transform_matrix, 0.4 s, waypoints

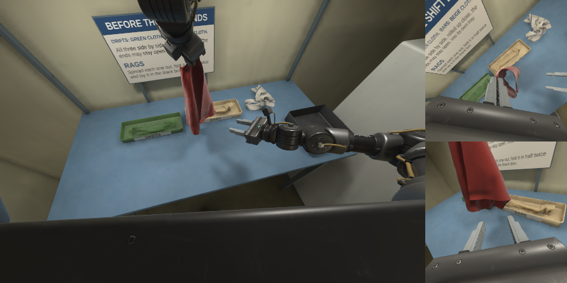R 497 -122 196, 57 73 -37, 79 -62 0, 49. L 568 46 439, 58 -5 -81, -60 -70 -38, 2. Base. Head -3 57. Camera 120 -4 670, 54 -3 -84, -5 -100 0
right matrix: 0.233 0.787 0.571 0.497 0.292 -0.617 0.731 -0.122 0.927 -0.004 -0.374 0.196; gripper: 0.049
left matrix: 0.554 -0.599 0.578 0.568 -0.710 -0.703 -0.049 0.046 0.436 -0.383 -0.814 0.439; gripper: 0.002
base: 0.000 0.000 0.000
head: -0.051 1.001

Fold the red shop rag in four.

right matrix: 0.237 0.781 0.577 0.496 0.293 -0.624 0.725 -0.121 0.926 -0.003 -0.377 0.196
left matrix: 0.577 -0.578 0.576 0.569 -0.688 -0.725 -0.038 0.046 0.440 -0.375 -0.816 0.438; gripper: 0.000
